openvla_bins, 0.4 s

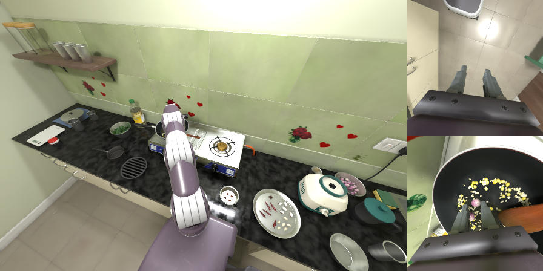R -213 -68 1011, -9 38 92, 36 88 -33, 28. L -498 551 387, -7 68 73, -26 69 -67, 39. Base. Head -69 46. Camera 867, 0 -70 -72

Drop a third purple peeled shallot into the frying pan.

129 125 124 128 129 130 75 128 128 128 128 128 128 106 128 128 128 128 128
